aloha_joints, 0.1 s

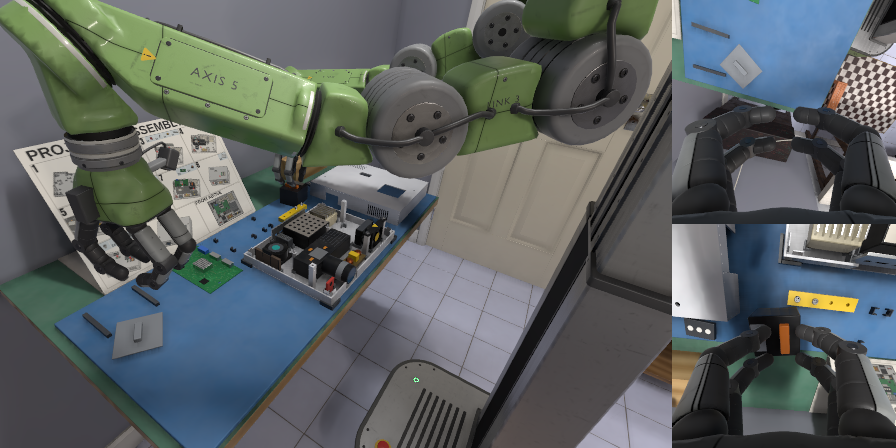R joints -13 42 8 34 149 101 64, 628 -71 87, -1 0 -100, -14 99 0, 26, tips 18 -21 147, 18 21 146, -18 21 146, -18 -21 146. L joints 40 -13 77 43 52 -137 28, 412 476 218, 0 0 -100, -96 -27 0, 16, tips 18 16 131, 18 -16 131, -18 -16 130, -18 16 130. Torso joints 812. Base. Camera 55 627 506, 43 -73 -53, -84 -54 6
[0.702, -0.230, 1.348, 0.757, 0.911, -2.395, 0.484, 0.13, 0.018, 0.016, 0.131, 0.018, -0.016, 0.131, -0.018, -0.016, 0.130, -0.018, 0.016, 0.130, -0.227, 0.726, 0.135, 0.597, 2.596, 1.760, 1.109, 0.21, 0.018, -0.021, 0.147, 0.018, 0.021, 0.146, -0.018, 0.021, 0.146, -0.018, -0.021, 0.146, 0.812, 0.000, 0.000, 0.000]

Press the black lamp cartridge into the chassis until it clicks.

[0.703, -0.231, 1.349, 0.757, 0.911, -2.396, 0.484, 0.13, 0.018, 0.016, 0.130, 0.018, -0.016, 0.131, -0.018, -0.016, 0.130, -0.018, 0.016, 0.130, -0.227, 0.757, 0.089, 0.566, 2.625, 1.693, 1.138, 0.21, 0.018, -0.022, 0.147, 0.018, 0.021, 0.146, -0.018, 0.021, 0.146, -0.018, -0.021, 0.146, 0.812, 0.000, 0.000, 0.000]
